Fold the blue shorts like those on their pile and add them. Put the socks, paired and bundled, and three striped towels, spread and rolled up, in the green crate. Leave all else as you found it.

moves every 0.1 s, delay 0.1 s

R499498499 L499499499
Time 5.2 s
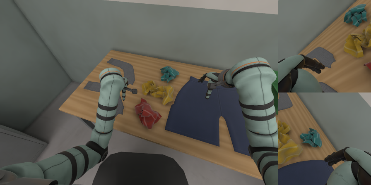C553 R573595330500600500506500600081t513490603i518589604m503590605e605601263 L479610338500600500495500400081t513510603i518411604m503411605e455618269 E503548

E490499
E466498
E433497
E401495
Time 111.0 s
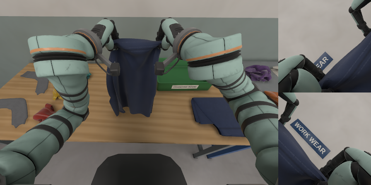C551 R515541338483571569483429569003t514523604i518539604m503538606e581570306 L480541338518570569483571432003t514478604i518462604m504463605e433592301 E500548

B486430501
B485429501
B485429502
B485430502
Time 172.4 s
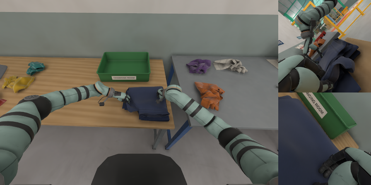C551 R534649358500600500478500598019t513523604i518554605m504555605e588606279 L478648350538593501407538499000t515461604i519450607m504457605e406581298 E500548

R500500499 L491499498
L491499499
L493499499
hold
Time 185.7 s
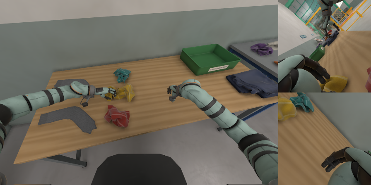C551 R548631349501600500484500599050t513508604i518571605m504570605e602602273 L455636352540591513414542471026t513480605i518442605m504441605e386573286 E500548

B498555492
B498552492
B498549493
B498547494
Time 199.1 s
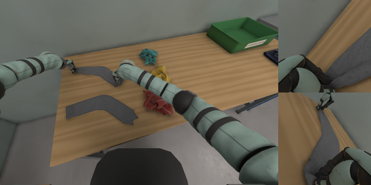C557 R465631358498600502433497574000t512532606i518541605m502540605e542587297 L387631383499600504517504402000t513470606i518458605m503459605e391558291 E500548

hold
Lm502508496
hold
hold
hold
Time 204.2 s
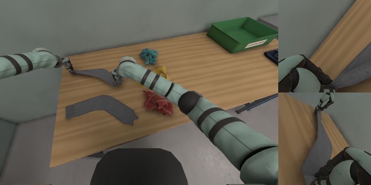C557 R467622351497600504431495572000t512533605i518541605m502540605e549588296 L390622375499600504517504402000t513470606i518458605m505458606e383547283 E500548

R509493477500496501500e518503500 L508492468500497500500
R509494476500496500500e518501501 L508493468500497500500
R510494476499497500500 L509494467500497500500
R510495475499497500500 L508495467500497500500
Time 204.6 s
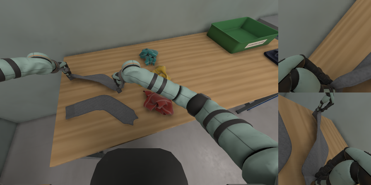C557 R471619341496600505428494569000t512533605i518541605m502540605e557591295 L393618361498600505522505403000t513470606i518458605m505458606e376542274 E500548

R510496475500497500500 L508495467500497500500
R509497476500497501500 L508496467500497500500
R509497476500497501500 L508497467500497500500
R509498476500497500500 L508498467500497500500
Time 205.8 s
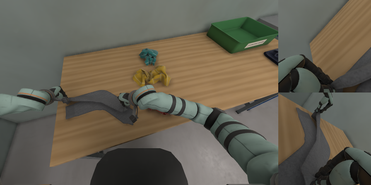C557 R481621311493600506419491557000t512533605i518541605m502540605e573601285 L402621320496600507536508407000t513470606i518458605m505458606e367537252 E500548

R507516480500498500500 L506515474
R506514485 L505513480500498500500
R504510490499499500500 L504510487
R502505494 L503504493
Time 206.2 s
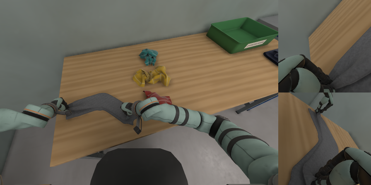C556 R484629303493600506417491555000t512533605i518541605m502540605e577606279 L404628310496600508539509408000t513470606i518458605m505458606e367539252 E500548

L501500498
hold
hold
hold
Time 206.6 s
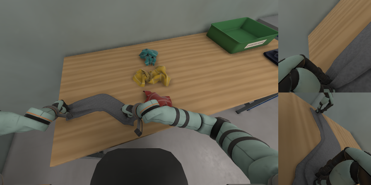C557 R484630302493600505416492554000t512533605i518541605m502540605e578606278 L404630308496600507540508409000t513470606i518458605m505458606e367540253 E500548

hold
hold
L500499500
hold
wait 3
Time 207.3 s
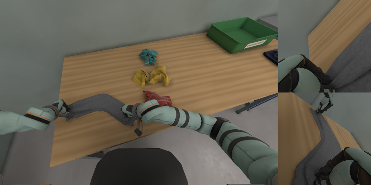C557 R484630302493600505416492554000t511534605i518540605m502541605e578606278 L404630308496600507540508409000t513470606i518458605m505458606e367540253 E500548

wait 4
R503496496 L502496495
R505493493500500501500 L503494492
R504494494 L503495494
hold
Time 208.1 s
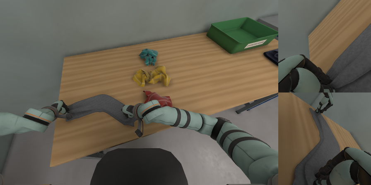C557 R485629300493600505416491554000t511534605i518540605m502541605e579606278 L405629307496600507540508409000t513470606i518458605m505458606e367539252 E500548

L501499499
hold
R501499499
hold
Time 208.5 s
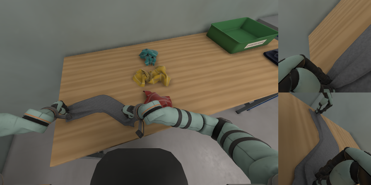C557 R485628300492600505416491554000t511534605i518540605m502541605e579606278 L405629306496600507540508409000t513470606i518458605m505458606e367539252 E500548

hold
Rt504524489i497485492m502493496 Lt503473489i498516493
Rt503512495i499496498m501502499 Lt501483494i499507497m499500498
Rt502491499i500517502m500517500 Lt500501498i500490501m498487500
Rt501478500i501527501m501521500 Lt500512499i500481501m499483500
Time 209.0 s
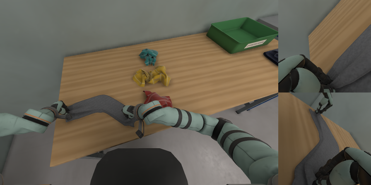C557 R485629300492600505416491554000t511535605i519541605m503543605e579606277 L405629306496600507540508409001t513471606i518458605m504457606e367539252 E500548

Rt502474500i499523500m501519500 Lt500515498i500478499m499484499
Rt500481500i499516499m501514500 Li500485498m500488500
Rt500492500i499506499 Lt500507500m500494500
Rt500498500 Lt500502500i500498500
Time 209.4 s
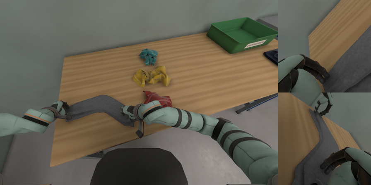C557 R485629300492600505416491554042t513512605i518567606m504565605e579606277 L405629306496600507540508409033t513484604i518438605m503439605e367539252 E500548

hold
Lt500499500
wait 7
Le499505497
Le496509491
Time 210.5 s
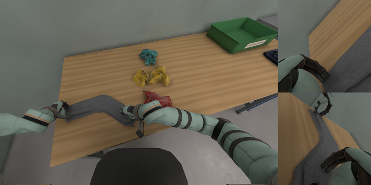C557 R485628300492600505416491554045t513511605i518568605m504568605e579606277 L405628307496600507540508409034t513484604i518437605m503438605e367539252 E500548

Le496510490
Le497511491
L501499499501500500500e497513491
Le497512490
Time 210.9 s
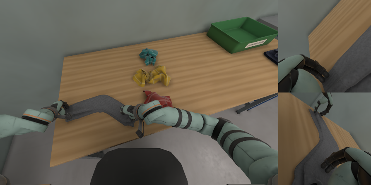C557 R485628300492600505416491554045t513511605i518568605m504568605e579606277 L405628306496600507540508409034t513484604i518437605m503438605e365543247 E500548

Le497516487
Le497518485
Le498519486
Le499523484
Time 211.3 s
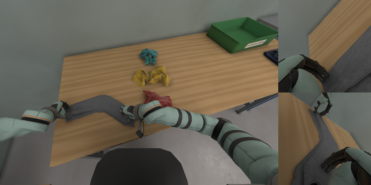C557 R485628300492600505416491554045t513511605i518568605m504568605e579606277 L405628306497600508540508409034t513484604i518437605m503438605e364550242 E500548

Le500528481
Le502533478
L501498499e505538476
R502494497502501502500 L501494497e504524482
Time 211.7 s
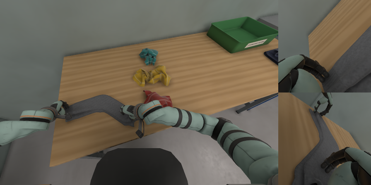C557 R485628300492600505416491554045t513511605i518568605m504568605e579606277 L405628306497600508540508409034t513484604i518437605m503438605e364561233 E500548

R505490495503501504500 L502491494e502505493
R508487493504500506500 L503485493501501500500
R511485492506500508500 L502480492501503500500
R512485491507500510500 L499478490501505500500
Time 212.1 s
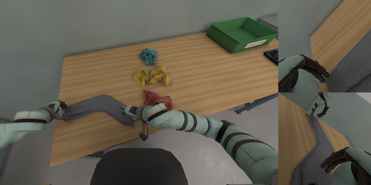C557 R487625299487599509418484554045t513511605i518568605m504568605e582607275 L405625305497600508539509408034t513484604i518437605m503438605e365564228 E500548

R513487491507500510500 L496479490500507500500
R513490491506500510500 L494480490500509500500e501460487
R512493491506500509500 L492481491500509500500e503478477
R510496493505500507500 L491484493500506500500e503491477
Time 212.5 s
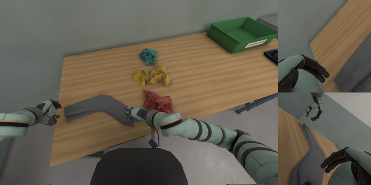C557 R492619295471594519422465552045t513511605i518568605m504568605e592608266 L403615300498600509527509404034t513484604i518437605m503438605e363546224 E500548

R508498495503500505500 L492488495500504500500
R505499497502500503500 L495493497
hold
hold
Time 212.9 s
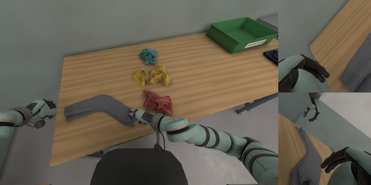C556 R494618294465591524424458550045t513511605i518568605m504568605e598608260 L400611299499600509522509403034t513484604i518437605m503438605e364544216 E500548

hold
R497499502498500498500t500503500i500498500m500498500
R494500504496500495500t500504500m500499500
R491502506495500492500t501511498i500494499m500497499
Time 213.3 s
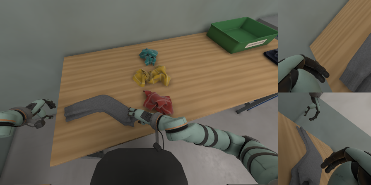C557 R493619294467592522423461551043t513512605i518567605m504567605e597608261 L400611299499600509523509403034t513484604i518437605m503438605e364544216 E500548

R490504508493500490500t500502500i500498500m500499500
R490506508493500489500t501509498i500493499m500496499
R490508507493499489500t500496500i500501500m500499500
R490511506493499489500
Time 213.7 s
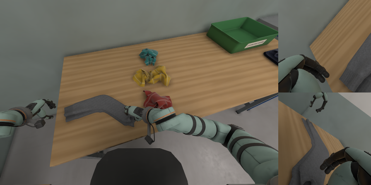C557 R489622298482598512419478554032t513519604i518562605m504564605e588607271 L400612299499600509523509403034t513484604i518437605m503438605e364544216 E500548

R492513506493500490500
R494511504495500493500
R497508502497500496500t500499501
R499503501
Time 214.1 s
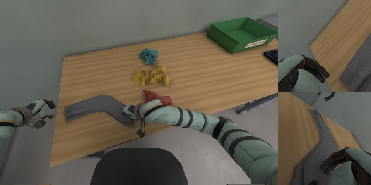C557 R486628300494600503416494554038t513514604i518564605m504564605e580606278 L400612299499600509523509403034t513484604i518437605m503438605e365544216 E500548

hold
R501499499
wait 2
R501502499500500499500
R501506499
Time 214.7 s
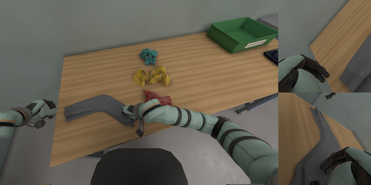C557 R486629300495600503416494554038t513514605i518564605m504564605e579606279 L400611299499600509523509403034t513484604i518437605m503438605e364544216 E500548

R501507499
R501505499
R501500499501501500500
hold
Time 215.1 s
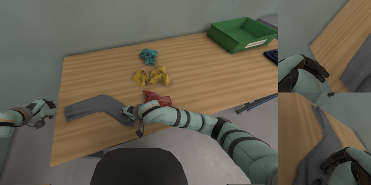C557 R486631300496600503416495554038t513514605i518564605m504564605e579606278 L400611299499600509523509403034t513484604i518437605m503438605e364544216 E500548

R501500499500500500500i500500501m500500501
hold
hold
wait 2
Rt500505500i500493500m500495500
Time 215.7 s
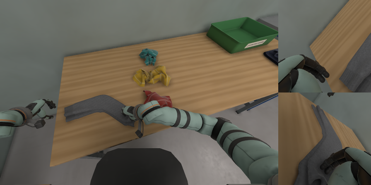C557 R486631300496600503417495555038t513514605i518564606m504565606e579606278 L400611299499600509523509403034t513484604i518437605m503438605e364544216 E500548

hold
Rt500505500i500493500m500494500
R501501499t500505500i500492500m500494500
Rt500505500i500492500m500495500
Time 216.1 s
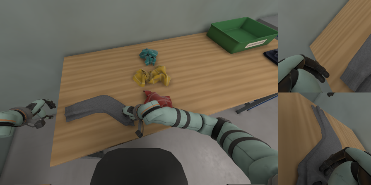C557 R486631300496600503417495555028t513519605i518559606m504560605e579606278 L400612299499600509523509403034t513484604i518437605m503438605e364544216 E500548

R501500499t500505500i500492499m500494500
Rt500505500i500491499m500494500
Rt500505500i500491499m500495500
Rt500506500m500495500
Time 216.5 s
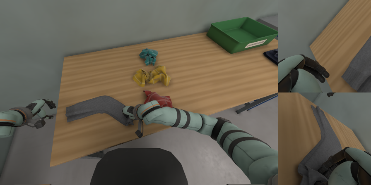C557 R486631300496600503417495555016t513524605i518551606m504553605e579606278 L400611299499600509523509403034t513484604i518437605m503438605e364544216 E500548

Rt500506500i500493500m500495500
Rt500506499i500493499m500495500
Rt500507500i500493499m500495500
Rt500507500i500493498m500494500
